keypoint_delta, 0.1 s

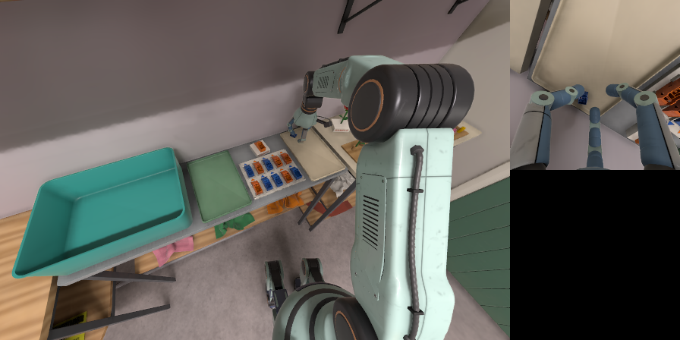R 197 541 557, 0 99 12, -86 6 -51, 38, tips 0 -27 146, 24 14 146, -24 13 146. Camera 592, 0 83 56, 100 0 0

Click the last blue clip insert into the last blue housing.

R508504522504498509501502498t500500500i500500500m500500500
